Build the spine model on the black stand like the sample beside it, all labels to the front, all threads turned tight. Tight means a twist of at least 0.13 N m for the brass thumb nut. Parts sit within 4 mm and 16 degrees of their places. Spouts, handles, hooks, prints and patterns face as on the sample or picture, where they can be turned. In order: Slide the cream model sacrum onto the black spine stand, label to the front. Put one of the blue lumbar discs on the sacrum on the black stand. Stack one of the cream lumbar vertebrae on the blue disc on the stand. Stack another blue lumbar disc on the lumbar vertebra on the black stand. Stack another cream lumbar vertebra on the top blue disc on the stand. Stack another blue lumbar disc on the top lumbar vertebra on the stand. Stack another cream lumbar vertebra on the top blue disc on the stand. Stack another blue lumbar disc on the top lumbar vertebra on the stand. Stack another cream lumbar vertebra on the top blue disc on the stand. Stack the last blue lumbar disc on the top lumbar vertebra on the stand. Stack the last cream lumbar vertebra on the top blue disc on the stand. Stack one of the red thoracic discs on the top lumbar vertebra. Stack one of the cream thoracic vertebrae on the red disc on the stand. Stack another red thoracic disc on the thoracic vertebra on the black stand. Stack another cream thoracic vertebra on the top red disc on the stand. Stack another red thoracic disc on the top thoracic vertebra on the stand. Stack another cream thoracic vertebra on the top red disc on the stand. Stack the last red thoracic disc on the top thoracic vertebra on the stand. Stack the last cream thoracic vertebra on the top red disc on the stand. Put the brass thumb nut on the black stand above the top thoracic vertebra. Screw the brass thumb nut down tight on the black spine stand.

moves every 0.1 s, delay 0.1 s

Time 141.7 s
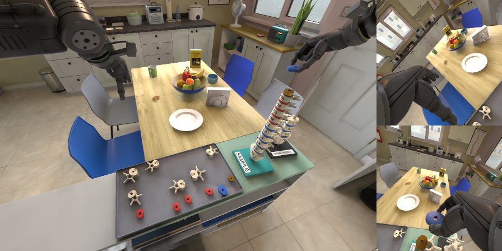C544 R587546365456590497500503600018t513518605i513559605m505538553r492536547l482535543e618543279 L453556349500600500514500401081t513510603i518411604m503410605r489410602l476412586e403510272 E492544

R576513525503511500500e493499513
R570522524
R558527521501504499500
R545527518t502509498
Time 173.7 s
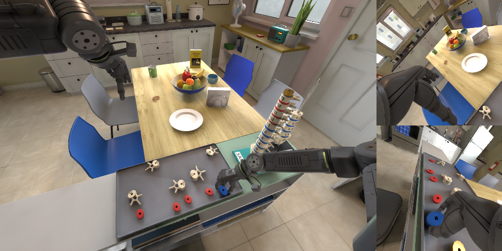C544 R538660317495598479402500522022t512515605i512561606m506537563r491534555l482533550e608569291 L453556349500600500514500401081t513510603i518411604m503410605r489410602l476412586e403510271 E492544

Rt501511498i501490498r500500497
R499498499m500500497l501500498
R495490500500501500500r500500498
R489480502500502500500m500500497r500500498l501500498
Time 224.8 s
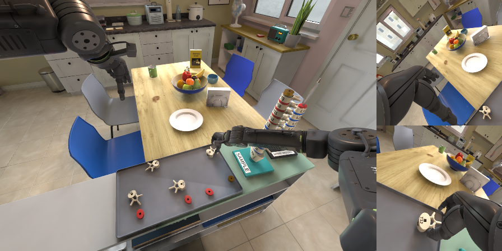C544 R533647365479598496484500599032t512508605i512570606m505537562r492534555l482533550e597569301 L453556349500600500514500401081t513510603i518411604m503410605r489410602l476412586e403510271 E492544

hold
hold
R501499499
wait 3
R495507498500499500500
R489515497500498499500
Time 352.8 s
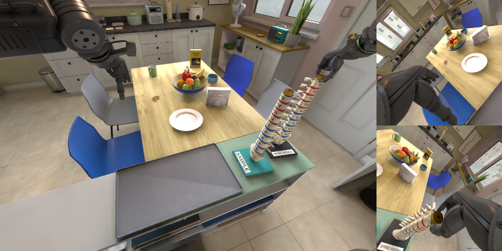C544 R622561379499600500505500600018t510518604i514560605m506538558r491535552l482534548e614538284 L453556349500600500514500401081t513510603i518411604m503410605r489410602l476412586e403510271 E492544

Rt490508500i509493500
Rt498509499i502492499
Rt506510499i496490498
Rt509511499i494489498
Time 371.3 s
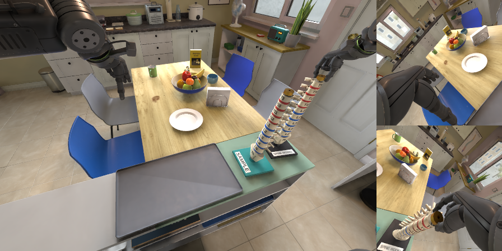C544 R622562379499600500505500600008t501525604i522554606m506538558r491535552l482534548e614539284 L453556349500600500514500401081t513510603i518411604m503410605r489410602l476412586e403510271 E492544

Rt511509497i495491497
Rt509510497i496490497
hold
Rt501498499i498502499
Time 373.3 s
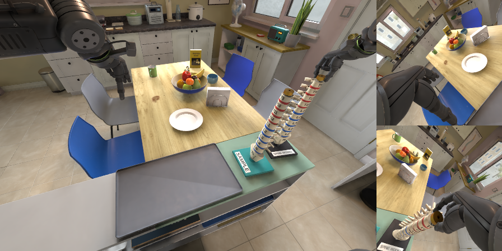C544 R622562379499600500505500600008t503525605i521554605m506538558r491535552l482534548e614539284 L453556349500600500514500401081t513510603i518411604m503410605r489410602l476412586e402510271 E492544

Rt510509497i495491497
Rt508510497
Rt503499500i497501500
Rt501496500i499504500
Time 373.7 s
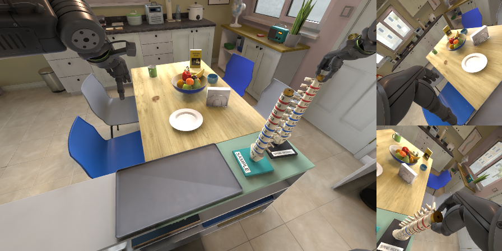C544 R622562379499600500505500600012t511522605i513556605m506538558r491535552l482534548e614539284 L453556349500600500514500401081t513510603i518411604m503410605r489410602l476412586e402510271 E492544

Ri500505500
Rt496497500i504503500
Rt490501500i509499500
Rt486505500i513495500
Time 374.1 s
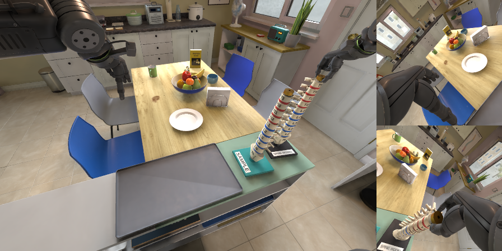C544 R622562379499600500505500600018t511519605i514561605m506538558r491535552l482534548e614539284 L453556349500600500514500401081t513510603i518411604m503410605r489410602l476412586e403510271 E492544

Rt488507499i512493499
Rt495508499i505492499
Rt503510499i498491498
Rt508511499i494489498
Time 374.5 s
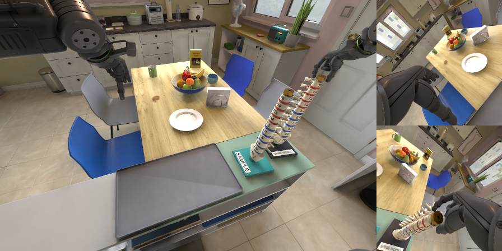C544 R622562379499600500505500600008t497525604i528554605m506538558r491535552l482534548e614539284 L453556349500600500514500401081t513510603i518411604m503410605r489410602l476412586e403510271 E492544

Rt510507500
Ri495493498
hold
Rt509506499i494494497
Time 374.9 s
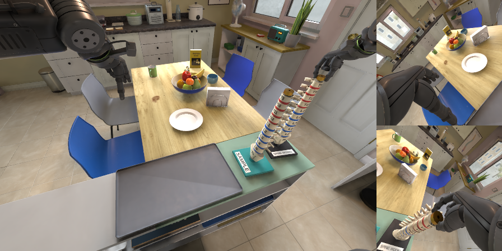C544 R622562379499600500505500600004t500528604i525551605m506538558r491535552l482534548e614539284 L453556349500600500514500401081t513510603i518411604m503410605r489410602l476412586e403510271 E492544

Rt510506498i494494497
Rt511507498i494493497
Rt511508497i494492497
Rt510509497i495492497
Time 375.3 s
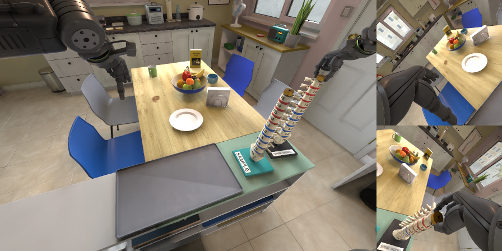C544 R622562379499600500505500600009t504524604i520554605m506538558r491535552l482534548e614539284 L453556349500600500514500401081t513510603i518411604m503410605r489410602l476412586e403510271 E492544

Rt509510497i496491497
Rt504500500i497500500
Rt502498500i498503500
Rt501496500i500504500
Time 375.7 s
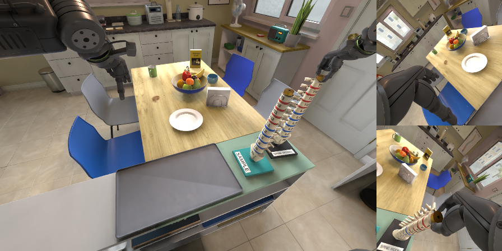C544 R622562379499600500505500600012t511522604i513557605m506538558r491535552l482534548e614539284 L453556349500600500514500401081t513510603i518411604m503410605r489410602l476412586e403510271 E492544

Rt498497500i502503500
Rt493499500i508501500
Rt487503500i512497500
Rt487507500i513493500
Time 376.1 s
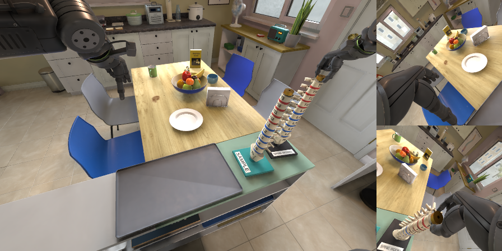C544 R622562379499600500505500600018t509519605i515560605m506538558r491535552l482534548e614539284 L453556349500600500514500401081t513510603i518411604m503410605r489410602l476412586e403510271 E492544

Rt492508500i508492500
Rt500510499i501491499
Rt507511499i495490498
Rt508511498i493490497
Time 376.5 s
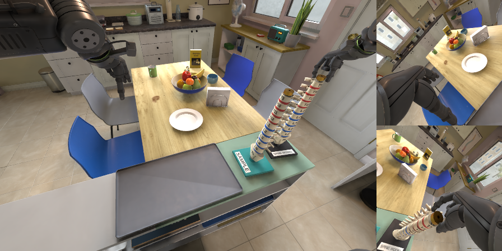C544 R622562379499600500505500600006t497526605i527552605m506538558r491535552l482534548e614539284 L453556349500600500514500401081t513510603i518411604m503410605r489410602l476412586e403510271 E492544

Rt509506500i494493498
hold
Rt510506499i495493497
Rt510506498i494493497
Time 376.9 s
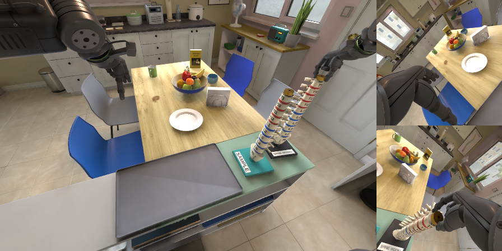C544 R622562379499600500505500600005t500527605i524552605m506538558r491535552l482534548e614539284 L453556349500600500514500401081t513510603i518411604m503410605r489410602l476412586e403510271 E492544

Rt511507498i494493497
Rt511508497i494492497
R499499498t511509497i495492497
Ri496491497
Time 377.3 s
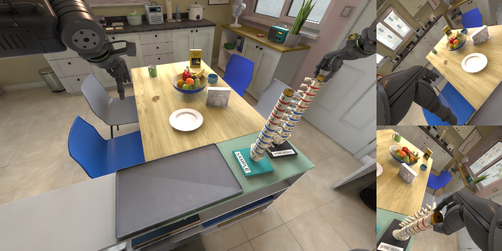C544 R622562379499600500505500600010t505523605i518555606m506538558r491535552l482534548e614539284 L453556349500600500514500401081t513510603i518411604m503410605r489410602l476412586e403510271 E492544

Rt508511497
Rt503499500i498501500
Rt501496500i499504500
Rt499497500i500504500
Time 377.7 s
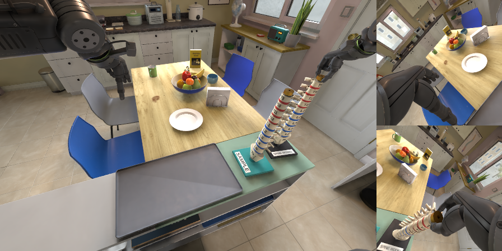C544 R622562379499600500505500600013t512521604i513557605m506538558r491535552l482534548e614539284 L453556349500600500514500401081t513510603i518411604m503410605r489410602l476412586e402510271 E492544

Rt495498500i505502500
Rt489502500i510498500
Rt486506500i513494500
Rt489508499i510492499
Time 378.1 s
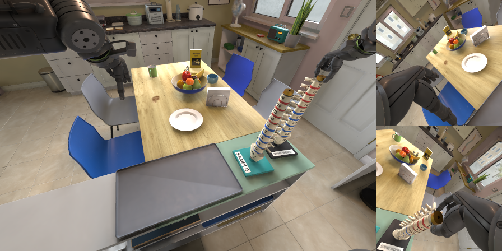C544 R622562379499600500505500600018t507519605i518560606m506538558r491535552l482534548e614539284 L453556349500600500514500401081t513510603i518411604m503410605r489410602l476412586e403510271 E492544

Rt497509499i504492499
Rt504510499i497491498
Rt508511499i494490497
Rt509507500i494492498
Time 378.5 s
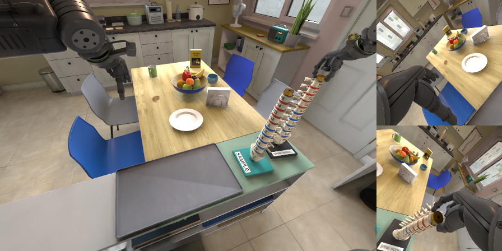C544 R622562379499600500505500600004t498527604i527551605m506538558r491535552l482534548e614539284 L453556349500600500514500401081t513510603i518411604m503410605r489410602l476412586e403510271 E492544

Rt509506500
Rt510506499i495493498
Ri494493497
Rt511507498i494493497
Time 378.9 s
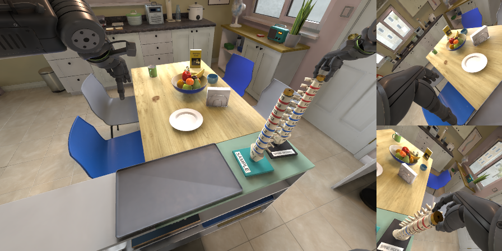C544 R622562379499600500505500600006t500527604i524552605m506538558r491535552l482534548e614539284 L453556349500600500514500401081t513510603i518411604m503410605r489410602l476412586e403510271 E492544

Rt511508498i494492497
Rt511509497i494492497
Rt511510497i495491497
hold
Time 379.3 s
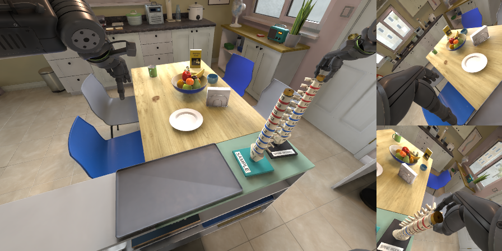C544 R622562379499600500505500600011t506523604i517556605m506538558r491535552l482534548e614539284 L453556349500600500514500401081t513510603i518411604m503410605r489410602l476412586e403510271 E492544

Rt504500500i497500500
Rt502498500i499503500
Rt500496500i499504500
Rt497498499i503502499
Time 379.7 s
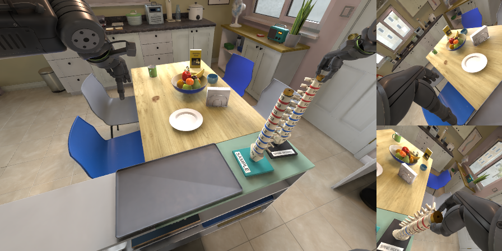C544 R622562379499600500505500600015t511521605i512559605m506538558r491535552l482534548e614539284 L453556349500600500514500401081t513510603i518411604m503410605r489410602l476412586e402510271 E492544

Rt492500500i509499500
Rt487504500i513495500
Rt487507500i513493500
Rt493508500i506493500
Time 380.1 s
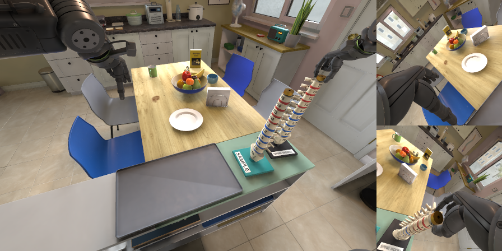C544 R622562379499600500505500600016t504519605i521559605m506538558r491535552l482534548e614539284 L453556349500600500514500401081t513510603i518411604m503410605r489410602l476412586e403510271 E492544

Rt501510500i499491499
Rt507511499i494489498
Rt509511499i494490497
Rt510506499i495493497
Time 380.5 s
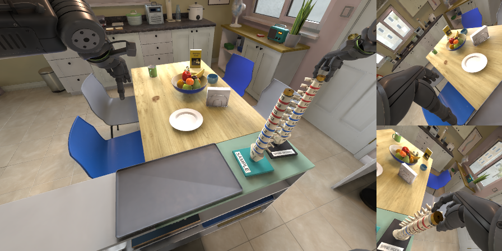C544 R622562379499600500505500600004t498528605i526551605m506538558r491535552l482534548e614539284 L453556349500600500514500401081t513510603i518411604m503410605r489410602l476412586e403510271 E492544

Ri495493497
Rt510506499i494493497
Rt510507498i494493497
Rt510507498i494493497
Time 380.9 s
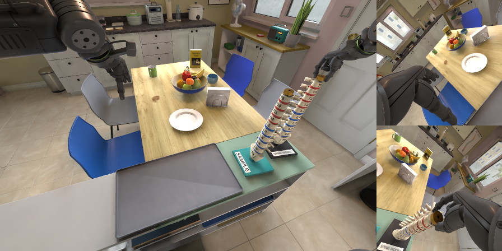C544 R622562379499600500505500600006t502526605i523553605m506538558r491535552l482534548e614539284 L453556349500600500514500401081t513510603i518411604m503410605r489410602l476412586e402510271 E492544

Rt510508497i494492497
Rt510509497i495491497
Rt509510497i496491497
hold
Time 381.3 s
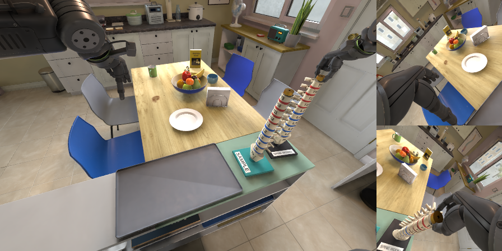C544 R622562379499600500505500600011t508523604i516556605m506538558r491535552l482534548e614539284 L453556349500600500514500401081t513510603i518411604m503410605r489410602l476412586e402510271 E492544

Rt502498500i498502500
Rt500495500i499505500
Rt498496500i501504500
Rt493498500i506502500
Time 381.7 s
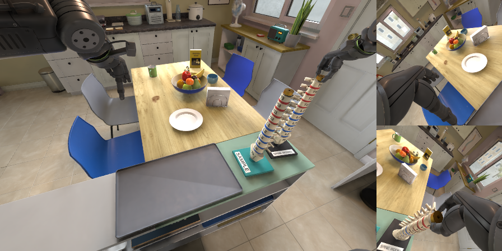C544 R622562379499600500505500600015t512521604i512558605m506538558r491535552l482534548e614539284 L453556349500600500514500401081t513510603i518411604m503410605r489410602l476412586e402510271 E492544

Rt488503500i512497500
Rt486507500i513494500
Rt491508500i509492500
Rt499509499i502492499
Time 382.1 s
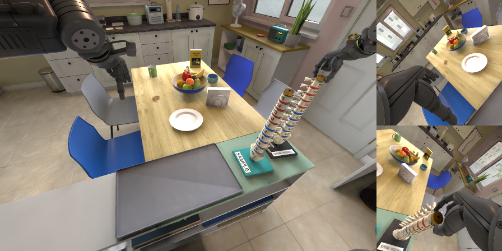C544 R622562379499600500505500600014t500521605i524558605m506538558r491535552l482534548e614539284 L453556349500600500514500401081t513510603i518411604m503410605r489410602l476412586e403510271 E492544

Rt506511499i496490498
Rt509511498i494489497
Rt509506500i495493498
Rt509505500
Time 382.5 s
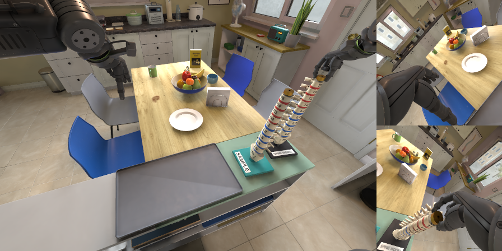C544 R622562379499600500505500600002t499529604i525551605m506538558r491535552l482534548e614539284 L453556349500600500514500401081t513510603i518411604m503410605r489410602l476412586e403510271 E492544

Rt510505499i495494497
Rt510506498i494494497
Rt511507498i494493497
Ri494493498
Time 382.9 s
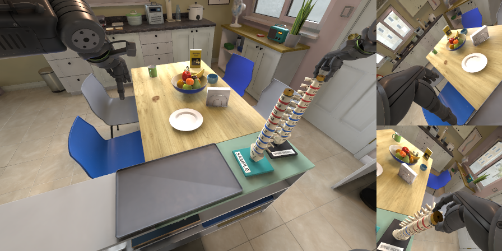C544 R622562379499600500505500600007t502526604i522553605m506538558r491535552l482534548e614539284 L453556349500600500514500401081t513510603i518411604m503410605r489410602l476412586e402510271 E492544

Rt510509497i494492497
Rt510510497
hold
Rt503499500i498501500
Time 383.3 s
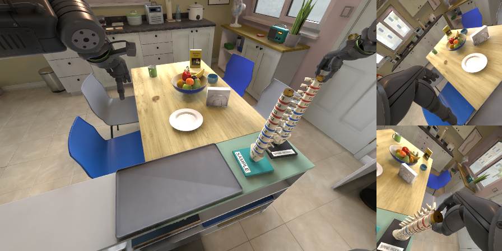C544 R622562379499600500505500600011t509523604i514556605m506538558r491535552l482534548e614539284 L453556349500600500514500401081t513510603i518411604m503410605r489410602l476412586e402510271 E492544

Rt502496499i499504500
R498499498t500496499i499504500
Rt496498500i504503500
Rt490501500i510499500
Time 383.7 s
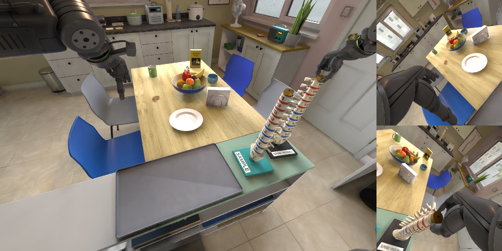C544 R622562379499600500505500600016t512520604i513559605m506538558r491535552l482534548e614539284 L453556349500600500514500401081t513510603i518411604m503410605r489410602l476412586e403510271 E492544

Rt486505500i513495500
Rt488507500i512493500
Rt495508500i505492499
Rt503510500i498491499
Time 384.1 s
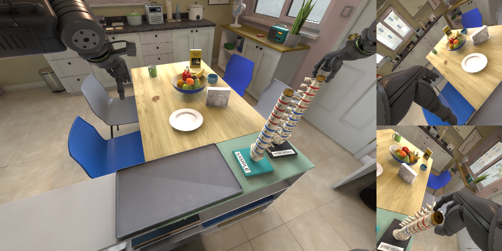C544 R622562379499600500505500600012t498522604i526556605m506538558r491535552l482534548e614539284 L453556349500600500514500401081t513510603i518411604m503410605r489410602l476412586e403510271 E492544

Rt508511499i493489497
Rt509507500i494492498
Rt509506500
Rt509506499i495493497
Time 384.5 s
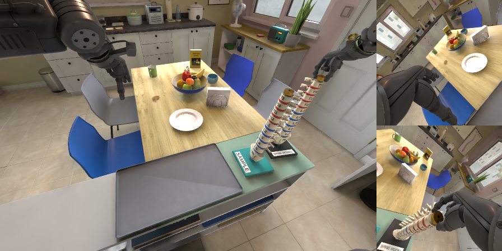C544 R622562379499600500505500600003t499528604i525551605m506538558r491535552l482534548e614539284 L453556349500600500514500401081t513510603i518411604m503410605r489410602l476412586e403510271 E492544

Rt510506498i495493497
Rt510506498i494493497
Rt511507498i494493497
Rt511508497i494492497
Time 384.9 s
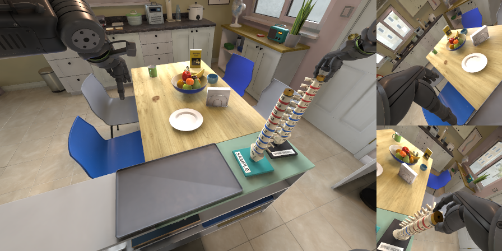C544 R622562379499600500505500600008t503525604i522553605m506538558r491535552l482534548e614539284 L453556349500600500514500401081t513510603i518411604m503410605r489410602l476412586e403510271 E492544

Ri495491497
Rt508510497i496490497
Rt504500500i497500500
Rt502498500i498503500
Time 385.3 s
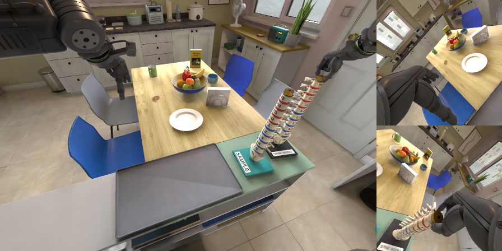C544 R622562379499600500505500600012t510522604i514556605m506538558r491535552l482534548e614539284 L453556349500600500514500401081t513510603i518411604m503410605r489410602l476412586e402510271 E492544

Rt501496500i500504500
Rt498497500i502503500
R499499499t492499500i507500500
Rt487504500i512496500
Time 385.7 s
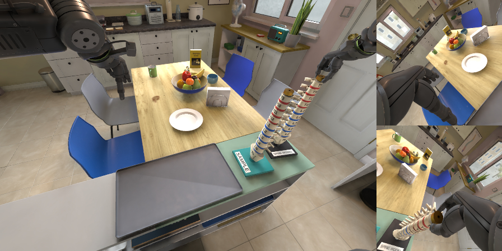C544 R622562379499600500505500600017t512519604i513560605m506538558r491535552l482534548e614539284 L453556349500600500514500401081t513510603i518411604m503410605r489410602l476412586e403510271 E492544

Rt486507500i513493500
Rt492508499i508493499
Rt500509499i501492499
Rt507511499i495490498
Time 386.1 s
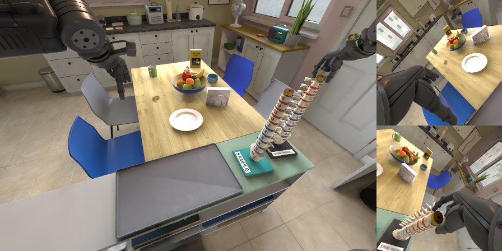C544 R622562379499600500505500600010t497524605i527554605m506538558r491535552l482534548e614539284 L453556349500600500514500401081t513510603i518411604m503410605r489410602l476412586e403510271 E492544

Rt509510499i494489497
Rt509506500i495492498
Rt509506500i495493498
Rt510506499
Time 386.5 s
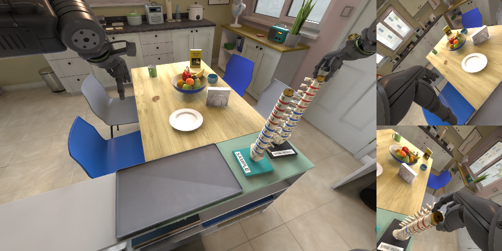C544 R622562379499600500505500600004t499528604i525551605m506538558r491535552l482534548e614539284 L453556349500600500514500401081t513510603i518411604m503410605r489410602l476412586e403510271 E492544

Rt510506499i494493497
Rt511507498i493493497
Rt511508498i493493497
Rt511509497i494492497
